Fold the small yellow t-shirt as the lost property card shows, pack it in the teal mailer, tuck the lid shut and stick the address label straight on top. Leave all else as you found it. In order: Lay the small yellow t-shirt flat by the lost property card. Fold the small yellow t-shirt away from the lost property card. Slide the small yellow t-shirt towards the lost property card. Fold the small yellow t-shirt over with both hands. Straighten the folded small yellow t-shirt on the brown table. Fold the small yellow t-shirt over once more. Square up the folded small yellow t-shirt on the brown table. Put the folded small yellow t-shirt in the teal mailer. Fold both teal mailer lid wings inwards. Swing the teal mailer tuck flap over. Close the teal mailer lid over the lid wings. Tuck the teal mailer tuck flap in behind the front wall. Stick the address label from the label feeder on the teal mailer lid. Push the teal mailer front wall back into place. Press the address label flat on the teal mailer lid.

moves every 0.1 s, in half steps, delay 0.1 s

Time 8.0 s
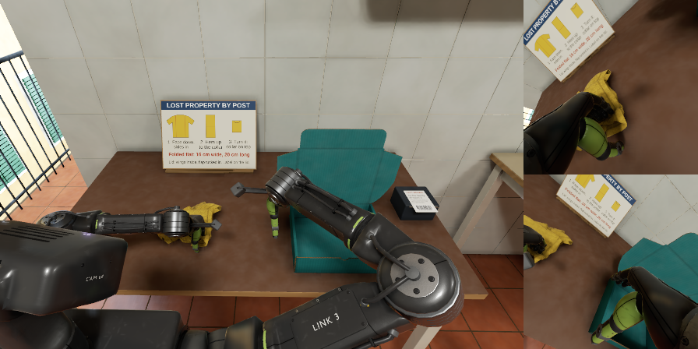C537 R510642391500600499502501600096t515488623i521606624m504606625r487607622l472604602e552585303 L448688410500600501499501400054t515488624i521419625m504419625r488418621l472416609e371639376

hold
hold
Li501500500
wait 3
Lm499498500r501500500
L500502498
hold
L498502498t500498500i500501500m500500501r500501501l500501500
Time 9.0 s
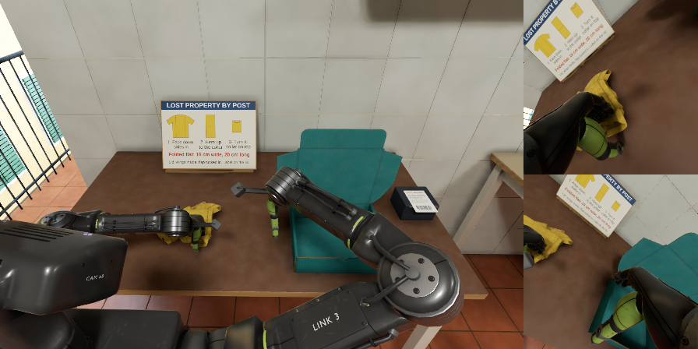C537 R510642391500600499502501600096t515488623i521606624m504606625r487607622l472604602e552584303 L448688410500600500499500400054t515488624i522419625m504419625r487418621l472416609e371639376

Lt500494500i499503500m501501500r500506500l500506500
Lt501479497i499511499m501505499
L498502498t501491499i500505500m500503500r500506500l500505500
Lt502479495i500512498m500508499r500505500l500504500
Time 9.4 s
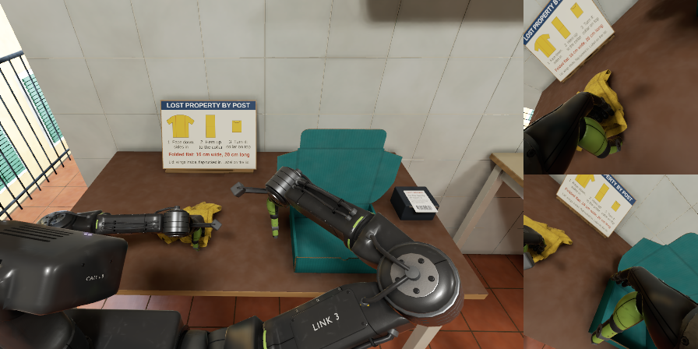C537 R510642391500600499502501600096t515488623i521606624m504606625r487607622l472604602e552584303 L448688410500600501499501400038t515476623i521425625m504422624r488423622l472422609e371639376

L498502498t500503501i500500501m500499501r500505500l500504500
L498504498t500495500i500504500m500501500l500504500
Lt499510503i500499501m500503501l500502500
Lt500496500i500504500m500502501r500504500l500503500
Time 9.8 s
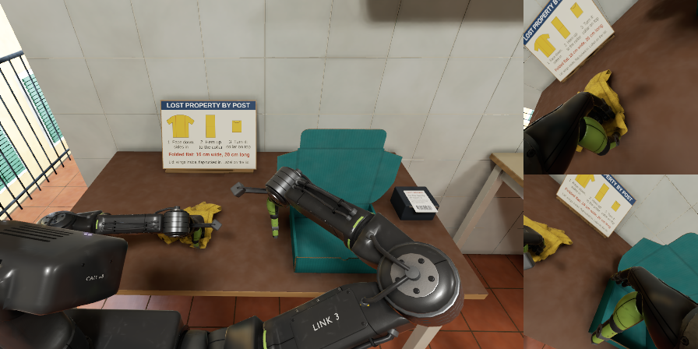C537 R510642391500600499502501600096t515488623i521606624m504606625r487607622l472604602e552584303 L448688410500600501499501400029t516471623i521429625m504425624r488427622l472426609e371639376

Lt501483495i500511498m500505500r500504500l500503500
Lt504464485i499520494m500510497r500504500l500504500
Lt504465483i499521493m500512497r500504500l500504500
Lt502483492i500511496m500508498r500505500l500504500
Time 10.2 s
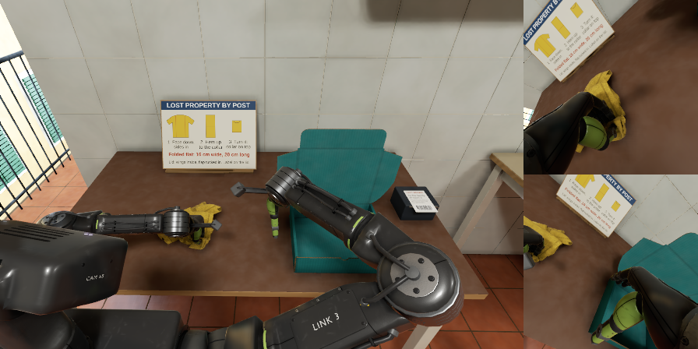C537 R510642391500600499502501600096t515488623i521606624m504606625r487607622l472604602e552584303 L448688410500600501499501400002t517453618i520439623m504433623r488431622l472430609e371639376

L500502496t503483491i500515495m500507498r500505500l500504500
Lt502485493i500514496m500506499r500504500l500504500
L498504498t501490496i499512497m500504500r500504500l500504500
L498504498t500495499i500509498m500503500
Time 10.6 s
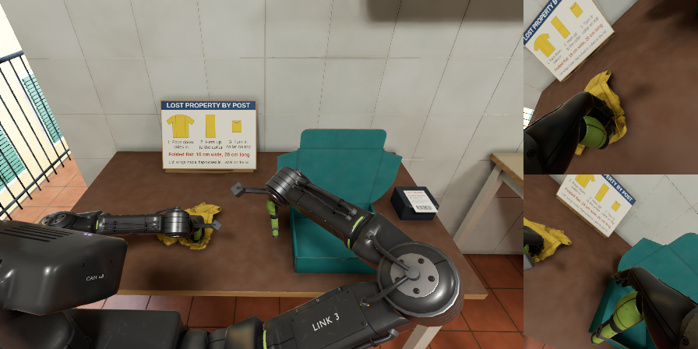C537 R510642391500600499502501600096t515488623i521606624m504606625r487607622l472604602e552584303 L448689410500600501499501400000t517452618i521438624m504436623r488437621l472435609e371639376

Lt502486493i499515495m501506498r500504500l500503500
Lt502486494m501506499
Lt503476486i499520492m501509497
Lt504474484i500522491m500509497l500501500
Lt504473483m500509496r500502500l500501500
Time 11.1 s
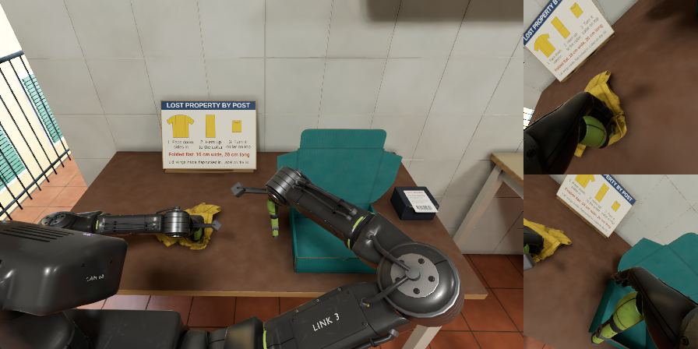C537 R510642391500600499502501600096t515488623i521606624m504606625r487607622l472604602e552584303 L448688410500600501499501400000t516453619i520439625m504438624r488440622l472438609e371639376

Li499523490m500510496l500502500
Lt502473483r500502500
L498502496t502473483i492522491
L498502496t505478486i490516493m501510497r499502500l500502500
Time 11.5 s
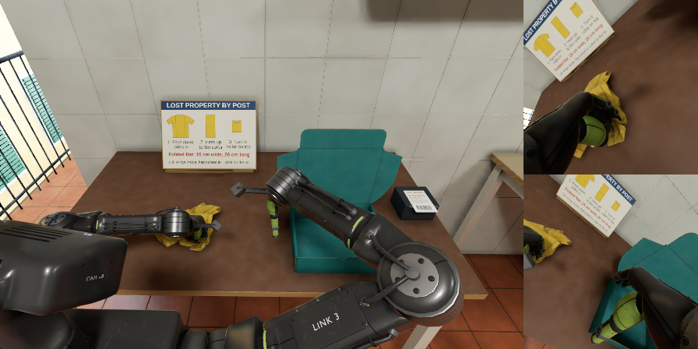C537 R510642391500600499502501600096t515488623i521606624m504606625r487607622l472604602e552584303 L448689410500600501499501400000t516447617i530445623m504440623r488442622l472440609e371639376

Li492517493r499503500
L498504498t509479487i497520491
Lt509478486m501512495l501501500
Li499522490m501513495l501501500
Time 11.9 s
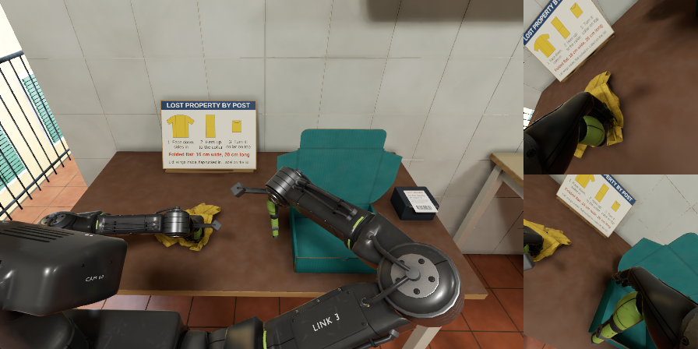C537 R510642390500600499502501600096t515488623i521606624m504606625r487607622l472604602e552584303 L448688409500600501499501400000t508445616i520443624m503438625r487444622l472442609e371639376

hold
Lm501514494r501502500l500501500
Lt511477486l500501500
Lr500503500
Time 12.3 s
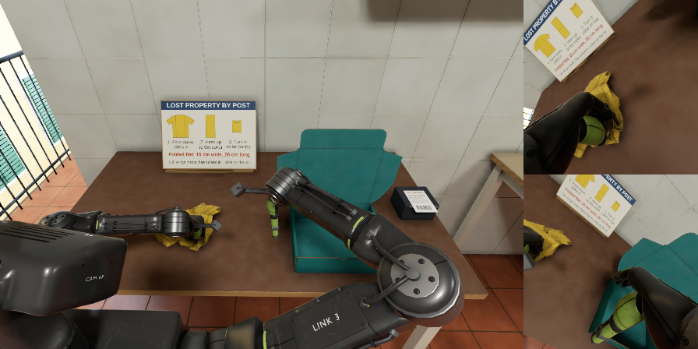C537 R510642390500600499502501600096t515488623i521606624m504606625r487607622l472604602e552584303 L448688409500600501499501400000t509445617i523450623m503437625r488444622l473443609e371639376

Lm502515494l500501500
Lt511477485
Ll500501500
Lt511477485
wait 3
L498488500
L496478500
